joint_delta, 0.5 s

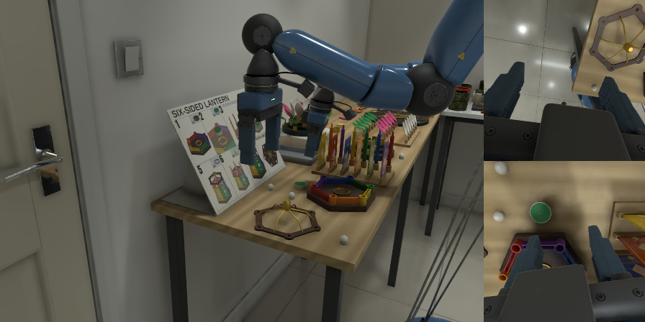R joints -28 19 73 -2 -85 18, 525 6 114, 13 2 -99, 17 -99 0, 58. L joints 27 18 97 0 -114 -27, 482 418 235, 0 0 -100, 0 -100 0, 94. Torso joints 832. Base. Camera 126 1092 489, 48 -81 -34, -86 -51 0

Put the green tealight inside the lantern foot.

R460564281485697500500 L500499502500499500500 B500500500
